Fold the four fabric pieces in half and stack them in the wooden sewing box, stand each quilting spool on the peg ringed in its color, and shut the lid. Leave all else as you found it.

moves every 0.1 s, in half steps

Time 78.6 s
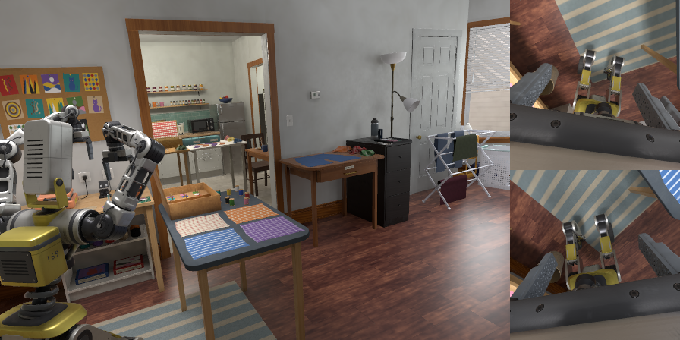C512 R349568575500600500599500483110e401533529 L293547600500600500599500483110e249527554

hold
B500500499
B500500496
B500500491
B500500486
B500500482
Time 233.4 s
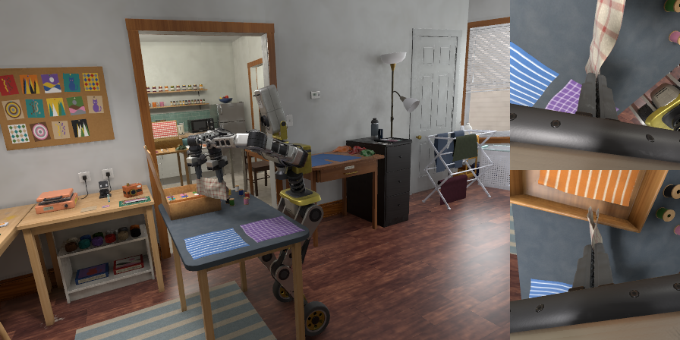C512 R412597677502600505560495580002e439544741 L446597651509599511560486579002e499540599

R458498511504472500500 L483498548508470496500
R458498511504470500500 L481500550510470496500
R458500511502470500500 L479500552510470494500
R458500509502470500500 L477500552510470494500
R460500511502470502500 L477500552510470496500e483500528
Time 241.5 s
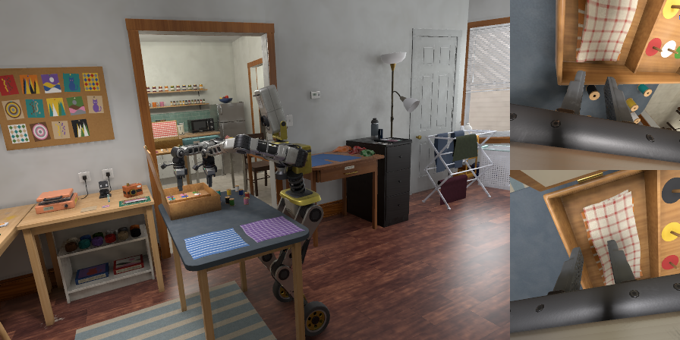C512 R383611679492600505463492593034e438558727 L424611694489595530465469588027e481546630

R518480490498512494500 L524480474496512498500
R524494490498516494500 L531492471494516498500
R528496493498520496516 L537496465494520498523
R534494497500526496500 L543496461494526498500e519484464
R540494499500530494500 L547496455492530498500
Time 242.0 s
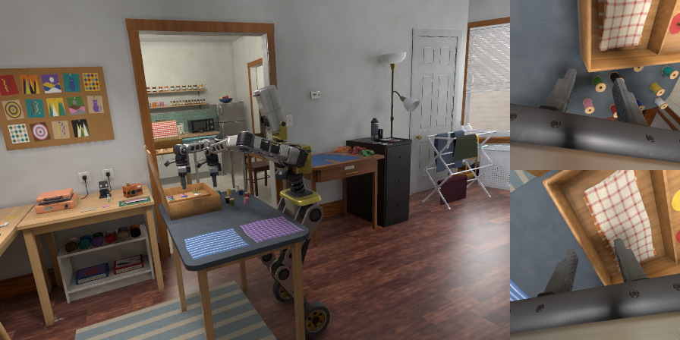C512 R391608677498600505482494598050e438556730 L434609684496597526483474595050e485542621

R546496499500532494500 L551496451490532498500
R548498499500534494500 L551496449490534500500
R552498499498536494500 L553498447490534500500
R558498499498536496500 L555498445490536500500e531488455
R560498497498536496500 L553498445492536500500e533488457
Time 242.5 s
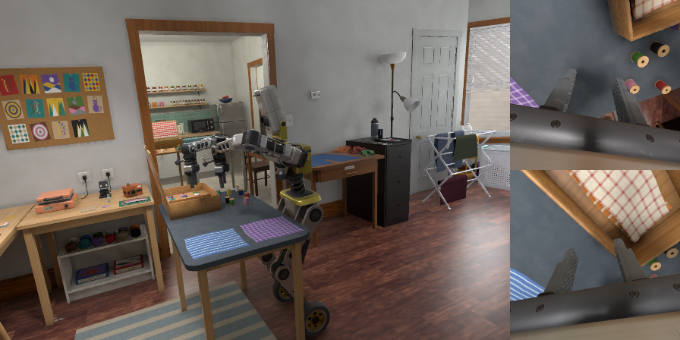C512 R406608677504600504515496599050e437553738 L448608670503599517515483597050e493539609

R562498495498536496500 L551498443492534502500e535492455
R564498493498534498500 L551500443492534502500e537496455
R566500489498532498500 L551500445492532502500e539496457
R564500485500530498500 L549500445494528502500e543498457
R564500481500526500500 L549500445494526500500
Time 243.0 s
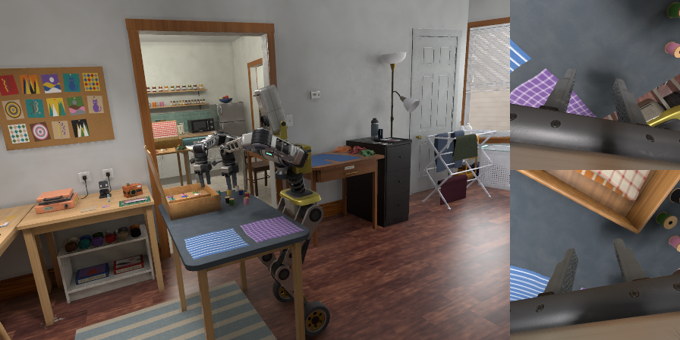C512 R424607674506600501544496590050e437549744 L462608654504599509544490589050e504538596

R570504477498526500500e506482496 L551504443494526500500
R576504475498526500500 L553506443496526502500
R581508472498526500500 L557506439496526502500
R583510468498526500500 L559508435496526502500e571514453
R585512466500526500500 L561512435496526502500e577518455
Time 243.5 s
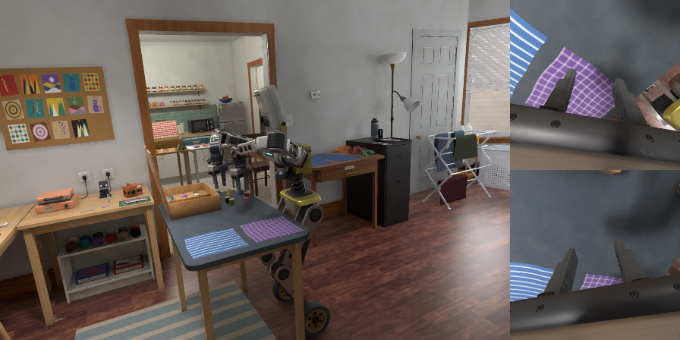C512 R443609667505600498563498578050e439545740 L477609639504600505564494577050e521541582

R587512464500526500500 L561514435496526502500e581528456
R587516460498526500500 L559516435496524504500e587536460
R585518458498524500500 L559518435496524502500e593542464
R583520458500522500500 L557520435498522502500e595550474
R581520458500522500500 L555522437498520502500e596552482
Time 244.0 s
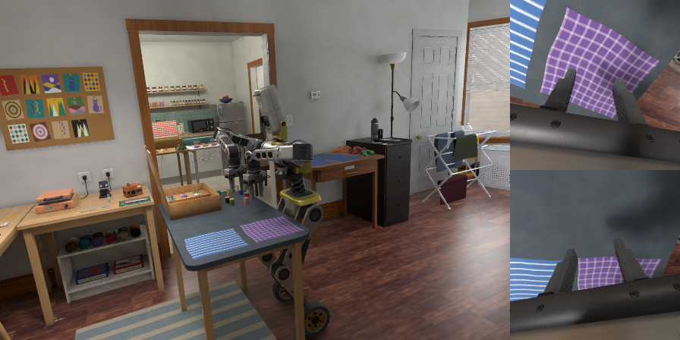C512 R469614655504600497581499559050e444541725 L495615619501600502581498559050e546552572

R577522457498520500500 L553522441498520502500
R569524457498518500500 L547522443498518502500
R561526457498516500500 L543526445498514500500
R555528459500514500500 L537530449498512500500
R547536461500510500500 L533536453498512500500
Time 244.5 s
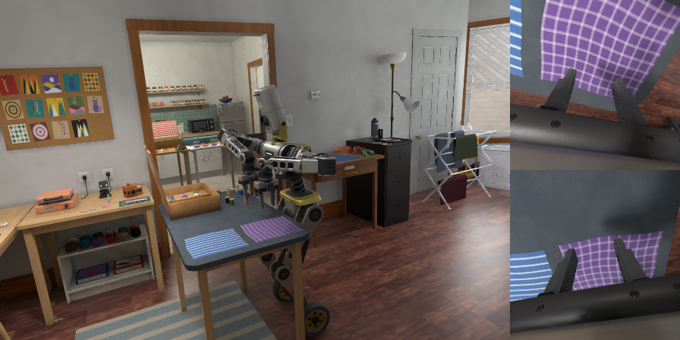C512 R487622643503600496589499545050e452542707 L507622604499600501589500546050e571568572

R543546463500508500500 L531546455498510498500
R539560465500508500500 L527560459500508500500
R535570467500508500500 L523568460500508500500
R529570469500506502500e523554458 L521570466498506500500
R520564474500504502500e509578470 L517564470498504500500e520502510
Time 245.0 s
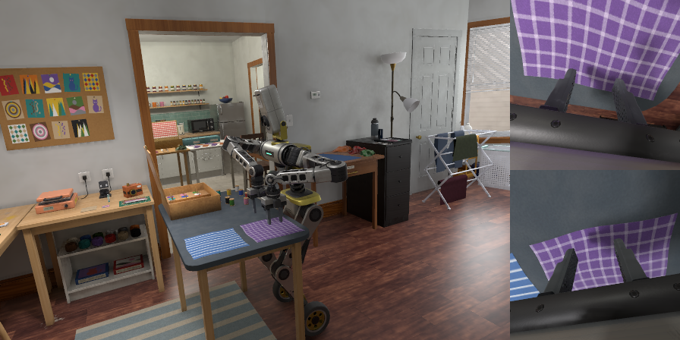C512 R497639634501600497592500539050e461553693 L514640593500600500592500539050e583577578

R514550482500504500500e496586486 L512548478e510494506
R508534488e494576496 L508532486e504492502
R504516494e498544498 L502516492e502496500
R500504498e500516498 L500506498
hold
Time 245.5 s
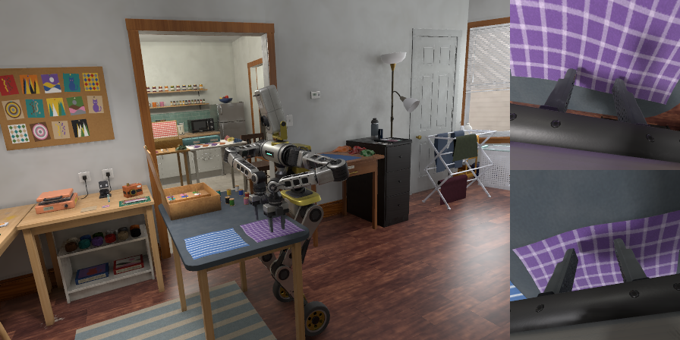C512 R499646632502600497593500538050e460569691 L515646590500600500592500538050e585576578

R500500500500500500500
hold
R500502500
R500504500 L500502502
R502508500500498500500 L502506502
R502510500498498500500 L504510502
R502510502 L504512502
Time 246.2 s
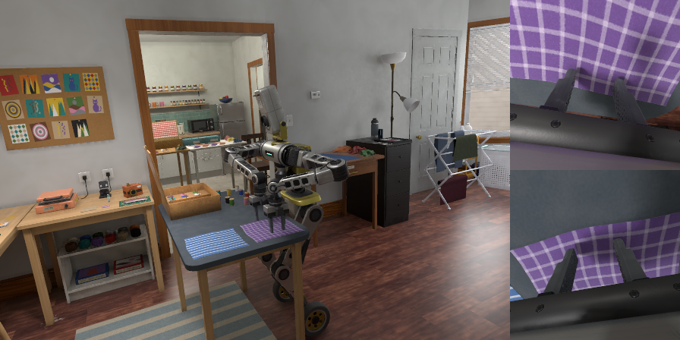C512 R499647632502600496592500539050e460570691 L516647591500600500592500538050e585576578

R500510502e496516504 L502510502e498500500
R500510500e496522504 L502508500e500492498
R500506500498498500500e496518504 L500504500
Re496510504
R500500500500500500500
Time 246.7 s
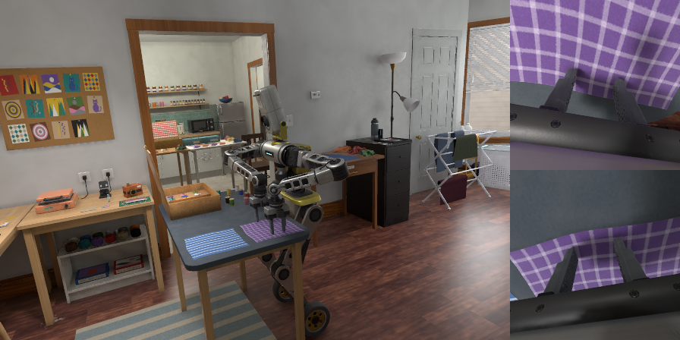C512 R499649632502600495592500540050e459574692 L516649591500600500592500538050e584575578

L500500500
hold
L500502500
R500506500 L500506500
R500512500 L500508500
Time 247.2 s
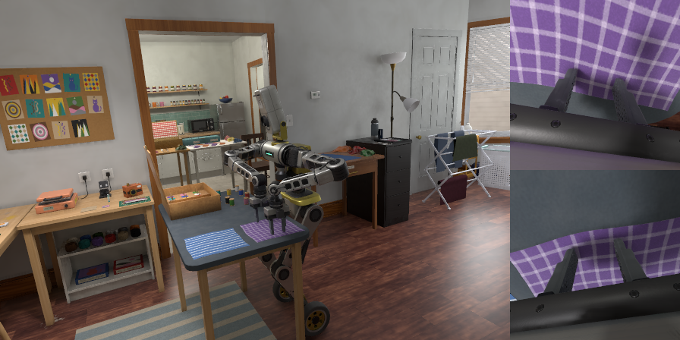C512 R499650632502600496592500539050e459574692 L516650591500600500592500538050e584575578

R500510500
R500506500
R500506500 L500502500
L500504500
R500504500 L500506500
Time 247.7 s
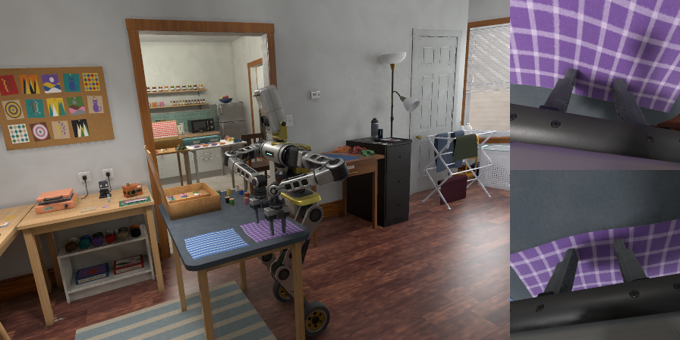C512 R499651632502600496592500539050e459575692 L516651591500600500592500538050e584575578

L500506500
L500504500
L500506498
hold
hold
L500504500
R500504500500500500493 L500504500502498500493
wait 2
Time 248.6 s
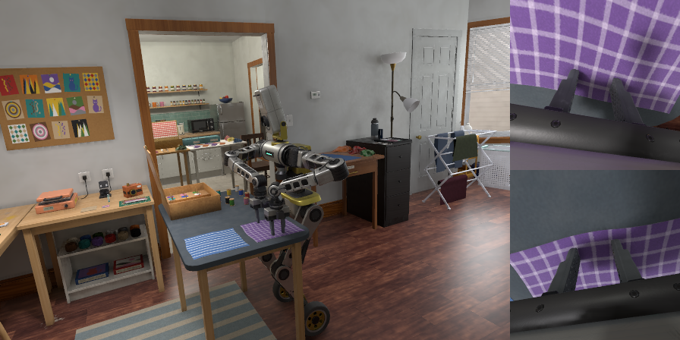C512 R499651632502600496592500539043e459575692 L516651591500600500592500539043e584575578

L502506500500500500500
R500504500500500500495 L502506500500500500495
hold
R500504498500500500493 L500504498500500500493
hold
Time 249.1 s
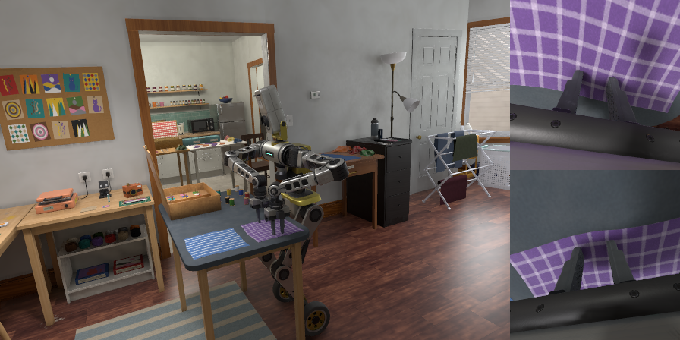C512 R499651632502600496592500539032e459575692 L516651591500600500592500539033e584575578

R498504500500500500495 L500506498502500500494
hold
R498504500500500500493 L500506500500500500494
hold
R500504500500500500494 L502504500500500500493
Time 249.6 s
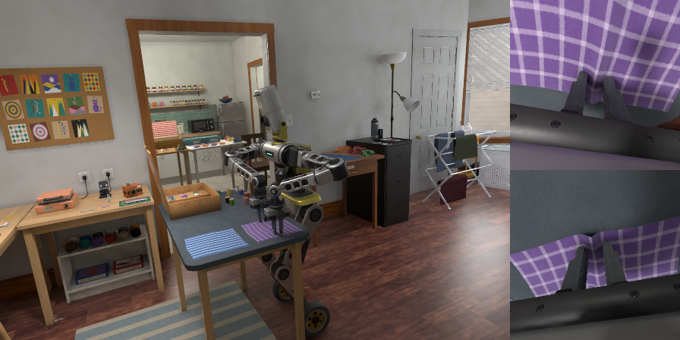C512 R499651632502600495592500539021e459575692 L516651591500600500592500539022e584575578

hold
R500506500500500500494 L500506500500500500495
R500504500
R500504502502500500496 L500506498502500500496
hold
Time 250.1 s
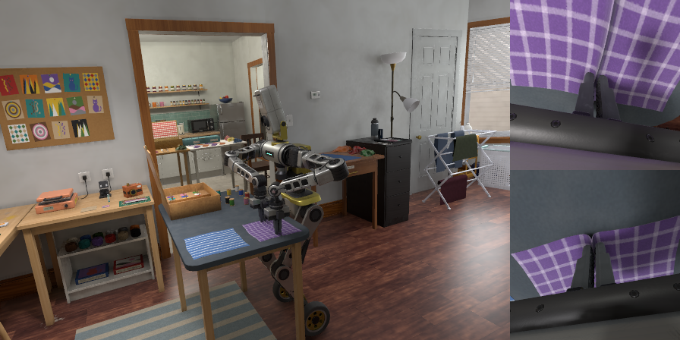C512 R499651632502600495592500539004e459575692 L516651591500600500592500539006e584575578

R500506502502500500495 L500506498500500500495
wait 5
R500504502
hold
hold
R500490502500500500500 L502492498
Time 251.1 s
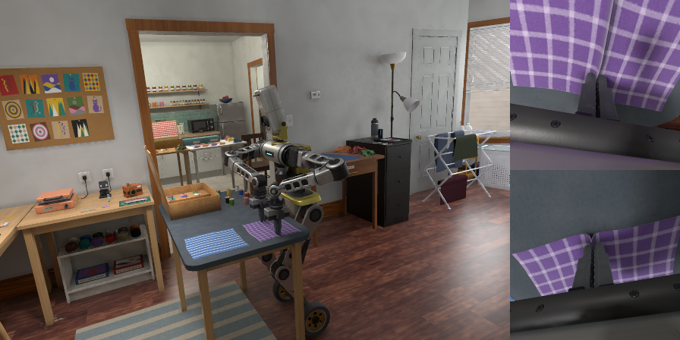C512 R499650632502600495592500539002e459575692 L516651591500600500592500539002e584575578

R500474502 L502474498
R500452502498500500500 L500452500
R500436502496500498500 L500436502
R498426502496498498500 L500426500
R498422502496498498500 L498422500
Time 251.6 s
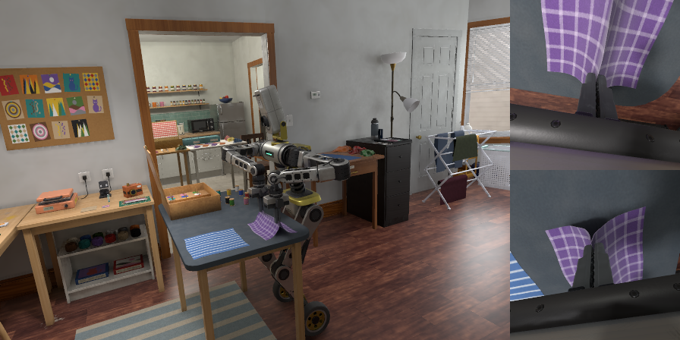C512 R499634632503600491592500539002e456567694 L516634591499600500592500539002e587575580

R498424504 L498426502
R496432504 L496432504
R490438510 L492438510500498498500
R482442516500498500500 L484442518
R469446527502496500500 L473446529500496500500
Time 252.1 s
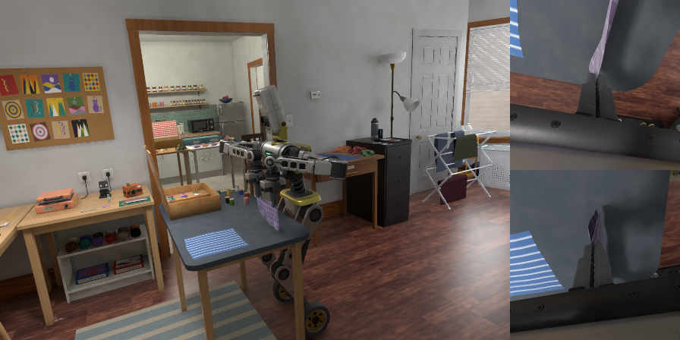C512 R496616635504599491591500541002e453558699 L513616595500600500592500540002e583574577

R459448537502494500500 L465448539500494500500
R447452545504494502500 L457450549500494500500
R439454551504494502500 L449454557500494500500
R435458555504492502500 L445458561500492500500e406446482
R431462557504490502500 L443462563502490500500e402440494
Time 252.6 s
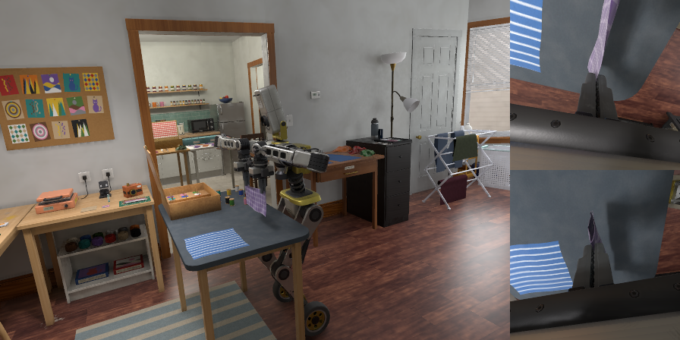C512 R479603648503600493588500547002e445552714 L500603609500600499589500546002e562563571

R429468555504488500500 L443468563502488500500
R429474553504488500500 L445476561502488500500
R431482547504488502500 L447482557500488500500
R433486543504488502500 L449486553502486500500
R429488539504486502500 L449490551504484498500
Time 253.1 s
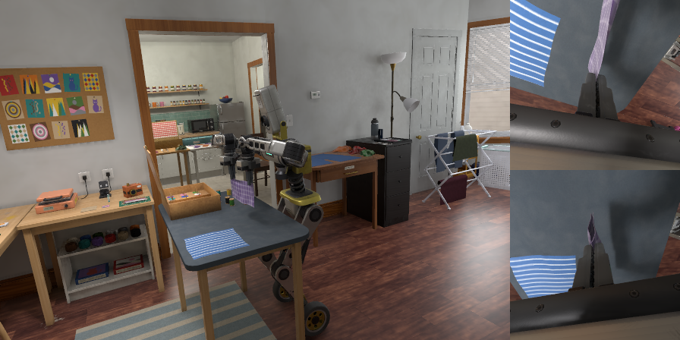C512 R460597662503600497582500557002e439552731 L485597625501600501582499557002e537551573

R425490535504482500500 L447492551504482496500e427468529
R421490532506478500500 L445492553504478494500e429466535
R417490530506476500500 L445492555506476494500
R415492528506474498500 L445492555508474492500
R415494526506472498500e500494512 L443492557510472492500
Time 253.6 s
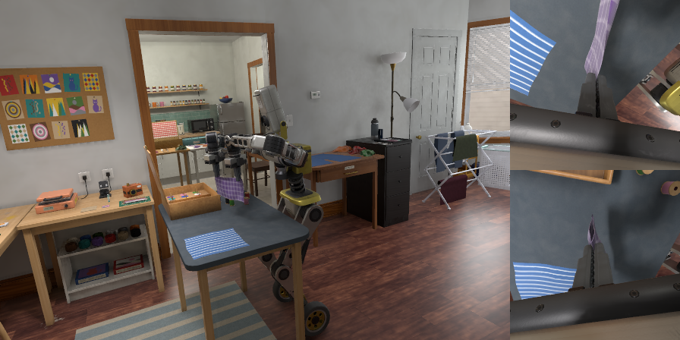C512 R437594670505600503567495574002e437554739 L470595641507600507567490574002e517544583

R416494524506470500500e504480508 L443494557510470492500
R418492522506470502500e504486500 L445496557510470494500
R422496520504470502500e500498492 L447498559512472494500
R424498519504470502500e504492494 L447498559512472494500
R430498521504470502500e506484494 L449498557512472494500
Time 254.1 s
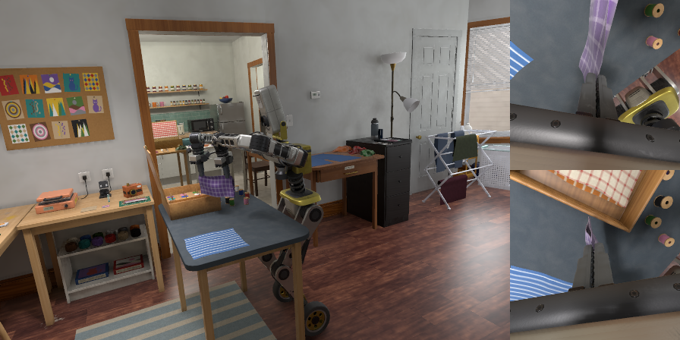C512 R415593676503600508544491589002e437551739 L455593657510598519543478587002e502543595

R436496519502472502500e504490492 L453498555512472496500
R440498517502472502500 L455500557512472498500
R444500517502472504500 L455502555510472498500
R446502515502472504500 L455500555510472498500
R446500513502470504500 L457500557510470498500e475500538
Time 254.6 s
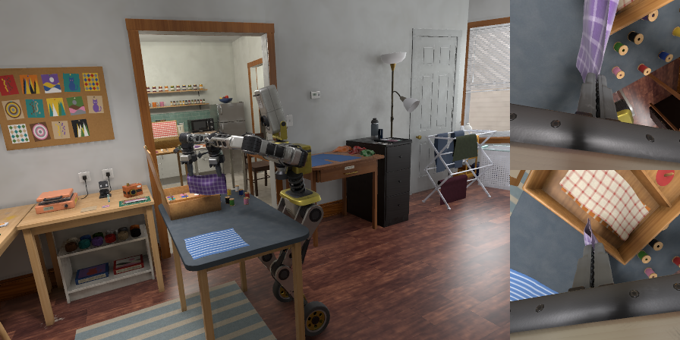C512 R400593681499599510522491597002e438550736 L443593671507595530521469593002e492544605

R448500509500468504500 L457502557510470498500e477500538
R452502509500468504500 L455502555512470500500e477504536
R454502509500470504500 L453502555512470500500
R456502509500470504500 L455502553510470502500
R458502511500470504500 L457502553510470502500
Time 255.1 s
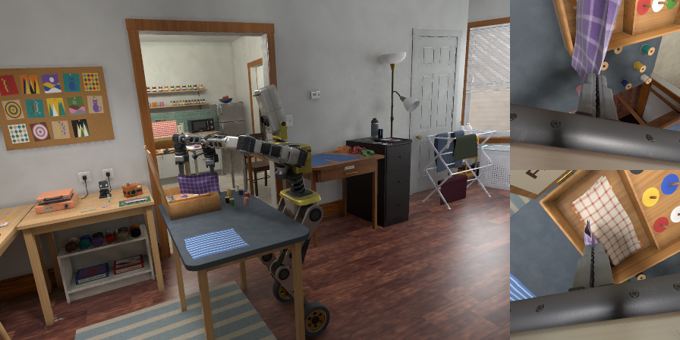C512 R386593684492599509490491599002e438551731 L430594688496591541491459591002e486545616

R462502511500472504500 L457502553512472502500
R466502513500474502500 L457502551512474502500e487504536
R468504517500476502500 L461502549512478504500e487500538
R472504521500480502500 L465502549510480504500
R476504524500484502500 L467504547510482504500
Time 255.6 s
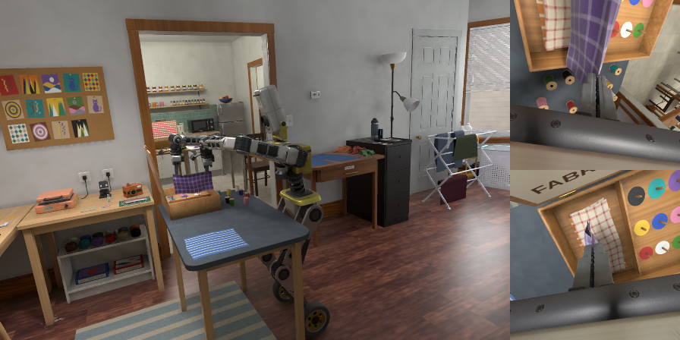C512 R378594688489599507469490595002e439553729 L420594701486587548473450583002e481547627

R477508528500488502500 L471510545512486506500
R479516532502490502500 L475516546512490506500
R481536532508492504500 L477536544512492504500
R481556532514494506500 L479556542510494504500
R483566530516494506500 L481566536510496504500
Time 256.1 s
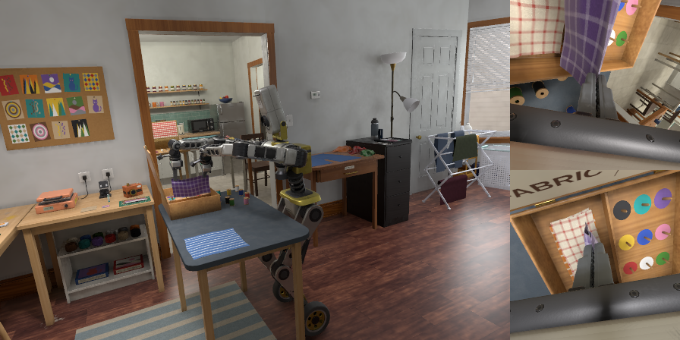C512 R372604697485598513461482590002e437556734 L412604715476580555468440573002e478554634

R488564526514496506500 L485564530510496504500e490538518
R492550522512498506500 L492552524508498504500
R494534514508500504500 L494536516
R496516508504500502500 L498518506
R498504502
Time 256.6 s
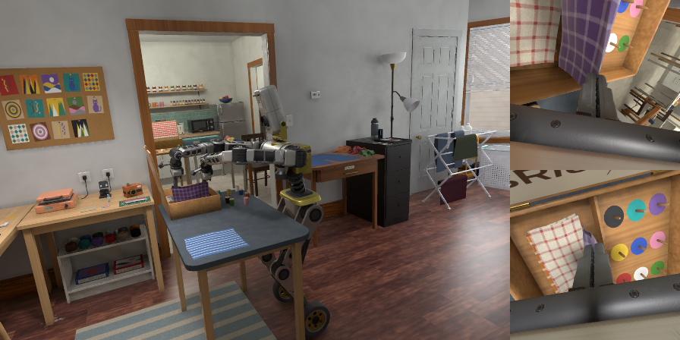C512 R370614701481596520460474588002e435562737 L410614719474577558469436570002e476562638

L500500500
hold
L500500500502500500500
hold
hold
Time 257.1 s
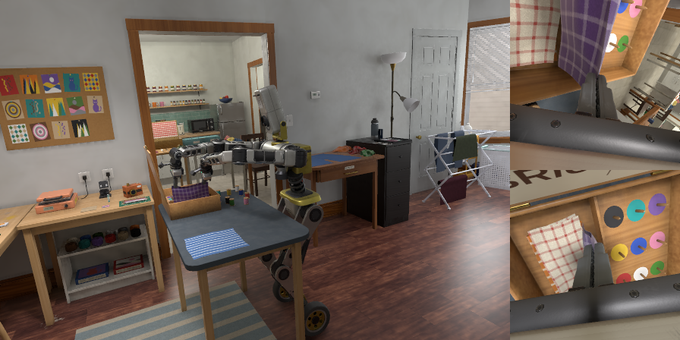C512 R370614701481596520460474588002e435562737 L410614719474576559469435570002e476563638

hold
R500506498 L502506500
R502514498 L502514498498500500500
R502522496 L502522496496500498500
R502526494 L504526496496500498500
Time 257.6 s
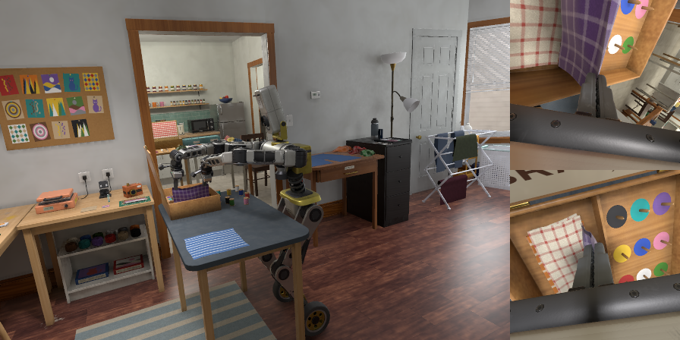C512 R370617701481596520460474588002e435563737 L410618719474578557468437571002e476564638

R504532490 L504530492494500498500
R506534488 L506532488494500496500
R508532484498500498500 L508532484492500496500
R508530480 L508530478490500496500
R510528476496500498500 L510528476490500496500
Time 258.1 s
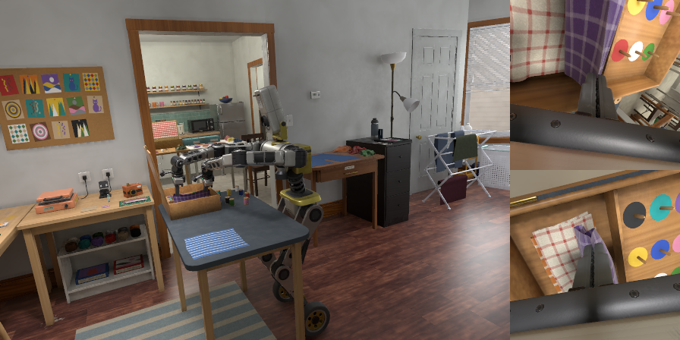C512 R372626696482597519460475588002e435567735 L412626714477583551466444575002e476566638

R510528474494500498500 L512526474488500494500
R510526474492500498500 L511526472486500494500
R513526472494500498500 L510524474486500494500e502490502
R513526472496500498500 L512524474486500494500
R513524472496500498500 L515522472486500494500
